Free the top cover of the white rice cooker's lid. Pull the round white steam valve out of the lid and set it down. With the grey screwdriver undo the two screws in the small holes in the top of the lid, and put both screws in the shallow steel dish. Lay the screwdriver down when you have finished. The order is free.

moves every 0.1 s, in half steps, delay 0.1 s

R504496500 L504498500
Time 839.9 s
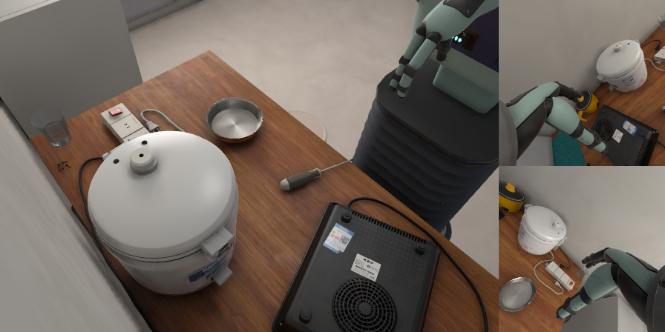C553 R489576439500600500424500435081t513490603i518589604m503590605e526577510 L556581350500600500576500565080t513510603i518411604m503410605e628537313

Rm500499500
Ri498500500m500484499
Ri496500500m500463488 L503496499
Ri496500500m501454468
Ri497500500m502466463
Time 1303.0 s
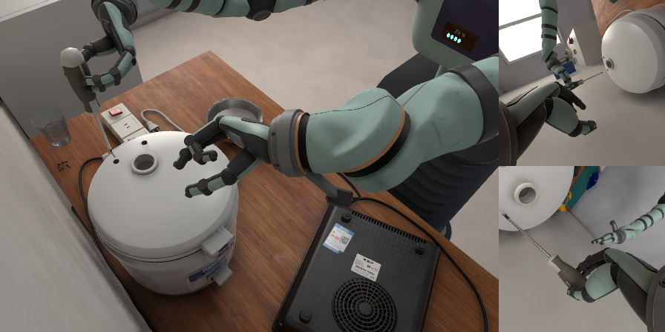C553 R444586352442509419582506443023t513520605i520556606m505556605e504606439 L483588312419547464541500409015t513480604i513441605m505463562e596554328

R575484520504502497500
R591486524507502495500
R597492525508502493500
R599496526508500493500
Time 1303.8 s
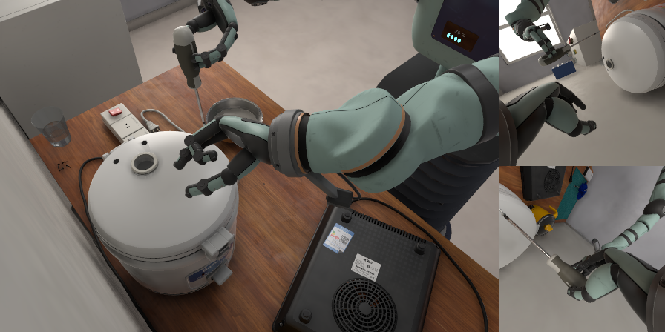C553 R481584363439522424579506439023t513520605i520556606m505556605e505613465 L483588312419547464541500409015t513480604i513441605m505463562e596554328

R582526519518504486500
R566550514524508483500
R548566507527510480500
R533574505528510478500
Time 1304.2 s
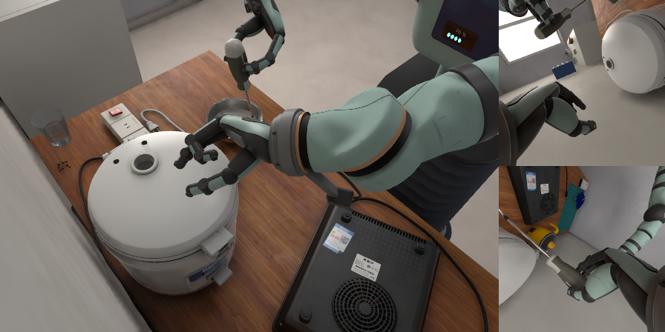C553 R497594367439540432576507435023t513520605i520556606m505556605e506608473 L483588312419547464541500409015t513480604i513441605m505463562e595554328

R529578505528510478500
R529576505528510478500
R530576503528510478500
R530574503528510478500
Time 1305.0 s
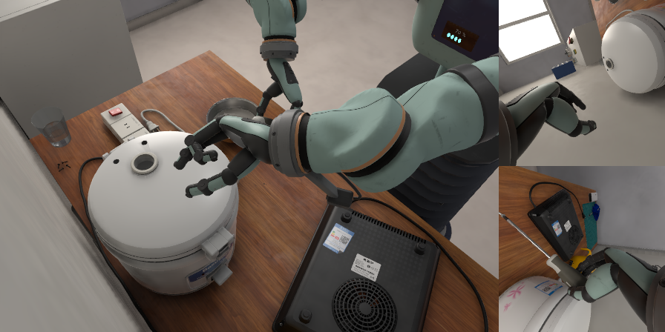C553 R509631370450580468567512427023t513520605i520556606m505556605e505609469 L483588312419547464541500409015t513480604i513441605m505463562e595554328

R517570502530510479500e500520464
R515568501529512481500
R514568498527512480500
R512568499527510480500
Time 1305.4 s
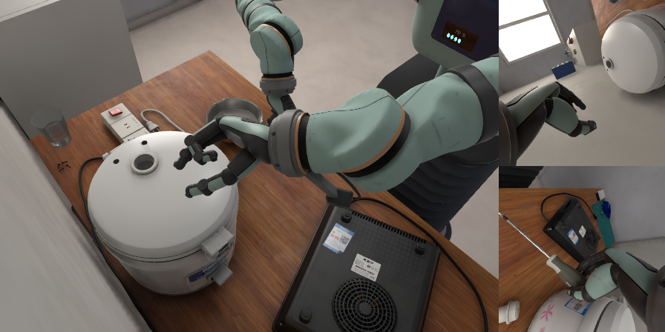C553 R512648371463592491563518425023t513520605i520556606m505556605e505613463 L483588312419547464541500409015t513480604i513441605m505463562e595554328

R512568499527510480500
R513570500527512480500
R513572500527512480500
R513574500526510479500t503518495
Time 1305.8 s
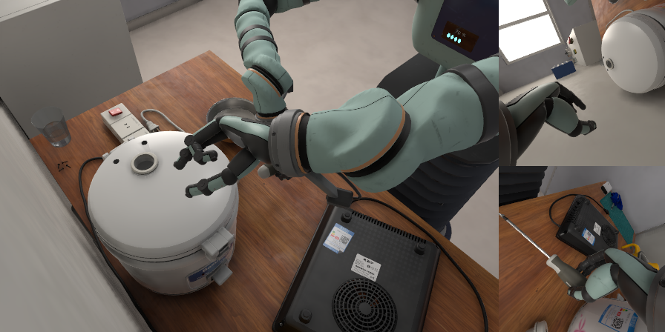C553 R515665371478597514560524424023t513520605i520556606m505556605e506617455 L483588312419547464541500409015t513480604i513441605m505463562e595554328

R511574501521508484500
R509572500514506489500
R504558500506504496500
R504540500502502501500
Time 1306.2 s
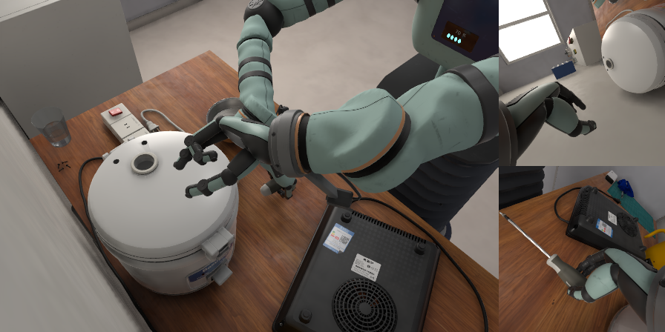C553 R517682372491595529559529425023t513520605i520556606m505556605e509624447 L483588312419547464541500409015t513480604i513441605m505463562e595554328

R504528500500500500500
R502520501
R502508501
hold
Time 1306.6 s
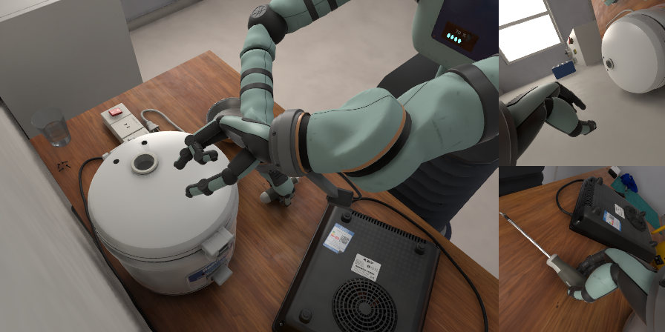C553 R517689372491595529559529425023t513520605i520556606m505556605e511628446 L483588312419547464541500409015t513480604i513441605m505463562e596554328

hold
hold
hold
R500496500
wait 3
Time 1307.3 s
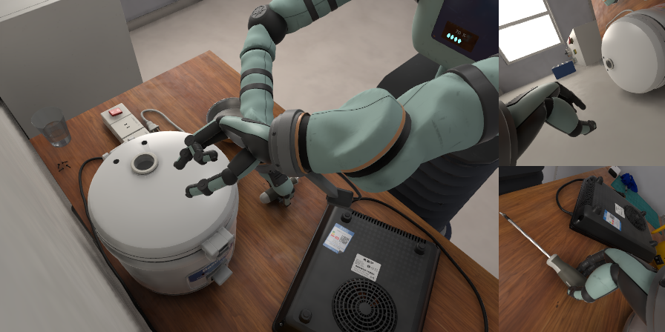C553 R516689372491595529559529425023t513520605i520556606m505556605e511628446 L483588312419547464541500409015t513480604i513441605m505463562e595554328

R502500501t501509498i499495499m500497499
R502504501t500499500i500499500m500499500
Ri500501500m500501500
Rt500499500i500502500m500502500
R503498499t500499500i500502500m500503500
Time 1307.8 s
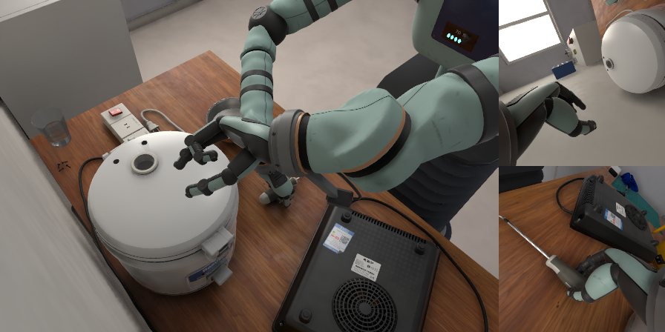C553 R516690372491595529559529425026t513518605i520557606m506556605e512628446 L483588312419547464541500409015t513480604i513441605m505463562e595554328

Rt500498500i500503500m500503500
R502492501t500493500i500508500m500508500
R502486501t500491500i500511500m500511500
R502476501
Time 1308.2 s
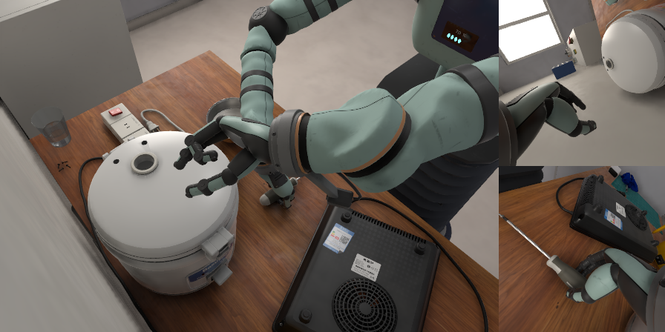C553 R516689372491595529559529425033t513515605i520562606m506561606e512628446 L483588312419547464541500409015t513480604i513441605m505463562e595554328

R502464501t500497500
R502454501
R502450501
R502466501
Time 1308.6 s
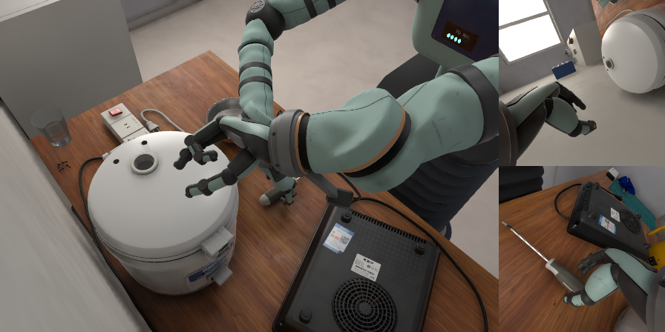C553 R516683372491595529559529424048t513509605i520570606m506570606e510625447 L483588312419547464541500409015t513480604i513441605m505463562e595554328

R502486501
hold
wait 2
R503496499t500498500i499503500m499496498
Rt500492500i497509500m499484491
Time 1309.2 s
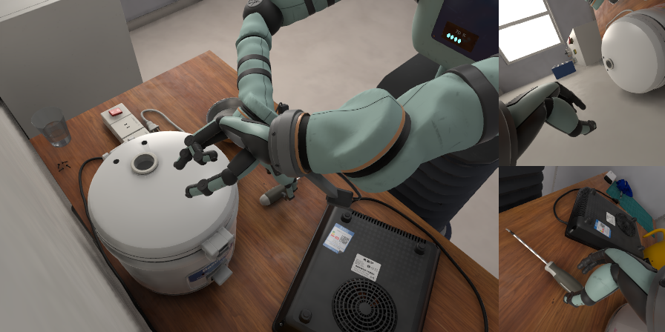C553 R516679372491595529559529425048t513509605i520570606m506570606e508622447 L483588312419547464541500409015t513480604i513441605m505463562e595554328

Rt500485500i495515499m499473477
Rt500484499i495515498m500473467
Rt500489498i496509498m501484469
hold
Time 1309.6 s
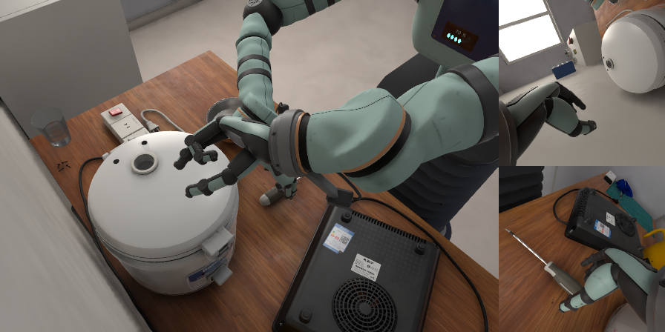C553 R516679372491595529559529425056t513495605i516585605m504542582e508622447 L483588312419547464541500409015t513480604i513441605m505463562e595554328

Rt500497499
Rm500500497
R505498503t500507501i499498501
R520500514495500502500t500513501i499493501
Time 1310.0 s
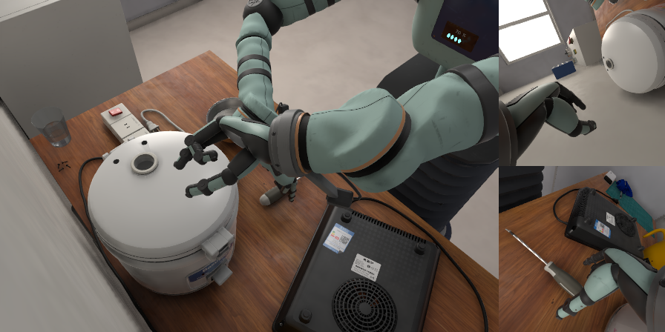C553 R516679372491595529559529425060t513490603i513588604m505536564e508622447 L483588312419547464541500409015t513480604i513441605m505463562e595554328

R537500529488500501500t500515501i500489501
R556502545482500500500t500512500i500489500e512526568
R572506557478500500500t500512500i500493499e520532583
R578506560477500502500t500514500i500492499e526528588
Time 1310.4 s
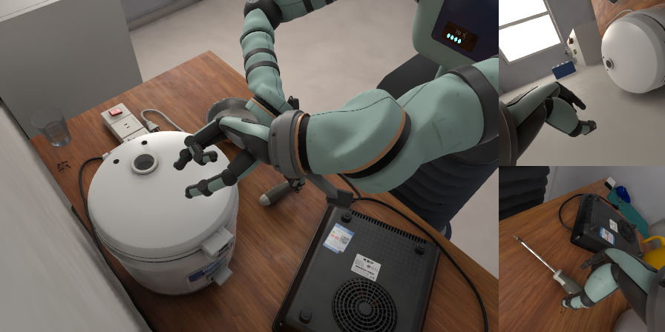C553 R524680377490597521559523422039t513505605i513576606m505537563e510625457 L483588312419547464541500409015t513480604i513441605m505463562e596554328

R578506560478500500500t500512500i500489500e532526586
R576508559476498499500t500503500i500488500
R573508555478498500500t500502500i500495500
R562506546482500500500t500502500i500495500
